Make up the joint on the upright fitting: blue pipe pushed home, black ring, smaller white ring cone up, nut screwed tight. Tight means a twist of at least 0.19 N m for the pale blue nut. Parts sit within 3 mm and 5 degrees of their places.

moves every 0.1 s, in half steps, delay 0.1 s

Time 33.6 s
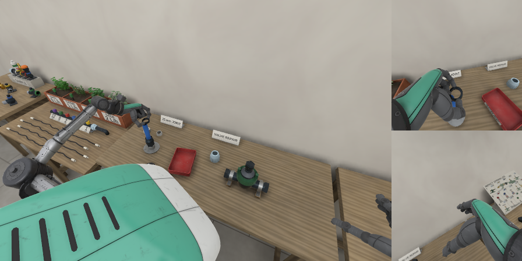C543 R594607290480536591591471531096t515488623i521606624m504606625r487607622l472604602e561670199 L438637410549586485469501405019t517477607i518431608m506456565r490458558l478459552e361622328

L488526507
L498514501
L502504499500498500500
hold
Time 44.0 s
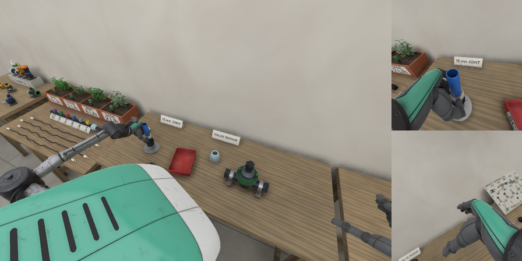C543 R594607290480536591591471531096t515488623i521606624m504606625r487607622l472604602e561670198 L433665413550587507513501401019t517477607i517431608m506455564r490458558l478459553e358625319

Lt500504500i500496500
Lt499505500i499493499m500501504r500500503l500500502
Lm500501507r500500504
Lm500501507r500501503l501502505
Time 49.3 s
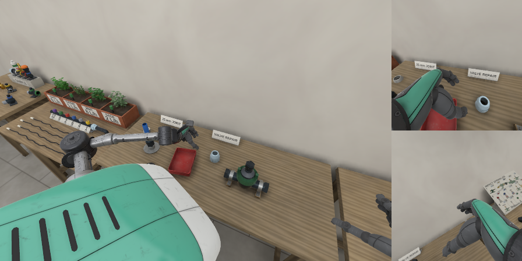C543 R594607290480536591591471531096t515488623i521606624m504606625r487607622l472604602e561670199 L499656394556583506511500401064t515492624i523414625m506413625r490460566l478461560e389622360

L556558489e552520525
L538550494501500497500e536518514
L520538496
L510526498
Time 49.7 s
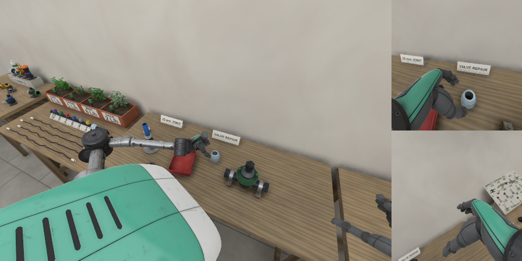C543 R594607290480536591591471531096t515488623i521606624m504606625r487607622l472604602e562670199 L511668391556583505510500400064t515492624i523414625m506413625r490460566l478461560e401626366

L502516499
hold
hold
L500498500
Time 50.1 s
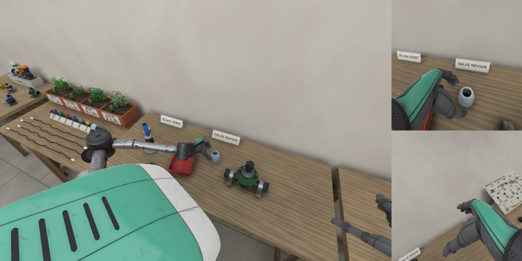C543 R594607290480536591591471531096t515488623i521606624m504606625r487607622l472604602e561670199 L513673391557582506510500401064t515493624i523414625m506413625r490460566l478461560e403628366

hold
hold
L510514503
L519528505
L525536503
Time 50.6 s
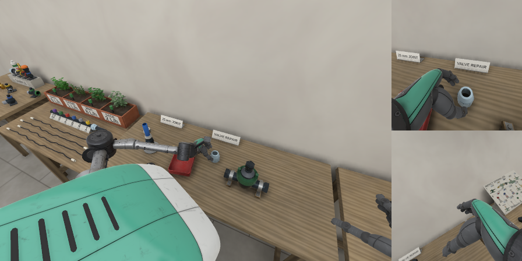C543 R594607290480536591591471531096t515488623i521606624m504606625r487607622l472604602e561670199 L514675391557582506510500400064t515493624i523414625m506413625r490460566l478461560e404628366

L525534503t500497500i500503500m500503500
L520526503t500495500i500505500m500505500
L513520501m500505500
L506510500t500495500i500505500m500505500
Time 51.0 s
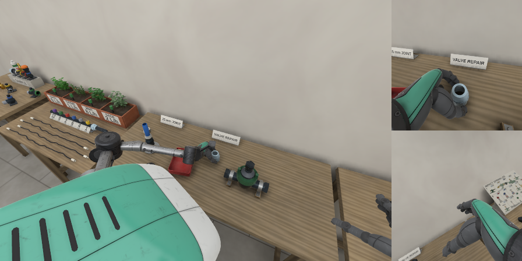C543 R594607290480536591591471531096t515488623i521606624m504606625r487607622l472604602e561670199 L519682392557582506510500400057t515489624i523417625m506417625r490460566l478461560e409632367

Lt500496500i500505500m500505500
Lt500496500i500505500m500505500
Lt500496500i500505500m500505500
Lt500496500i500505500m500505500
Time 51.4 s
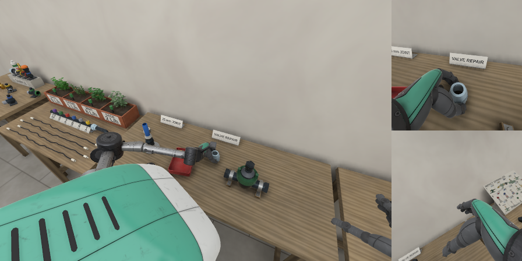C543 R594607290480536591591471531096t515488623i521606624m504606625r487607622l472604602e561670199 L519683392557582506510500400047t515485624i523423625m506423625r490460566l478461560e410632368

Lt500501500i500505500m500502500
Lt500500499i501500500
Lt500495499i500501499m500502499l501500499
L500498500t501489499i500502500m500504499r500500497l501500498
L500490500t501487499i499505499m500505498l501500497
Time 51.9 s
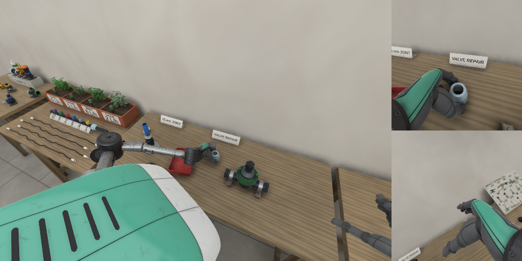C543 R594607290480536591591471531096t515488623i521606624m504606625r487607622l472604602e561670199 L519683392557582506510500400044t515485624i524426625m506425625r490460566l479461559e410632368

L498480501m500506499r500500497
L486462503500494500500i499507499m500508499r500500497l501500497e489480500
L470446505500488500500r500500497e482474498
L448434509500482500500t500488498m500507498l501499498e465474492
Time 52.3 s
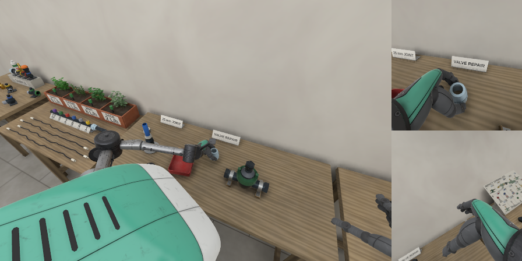C543 R594607290480536591591471531096t515488623i521606624m504606625r487607622l472604602e561670199 L517677393557582508513500401042t515483624i523426625m507425626r490460562l479461556e409631368

L428430513500478500500r500500497l500500498e449476485
L417430517500476500500e443474479
L413434519500474500500r500499497l500500498
L411438520500474500500
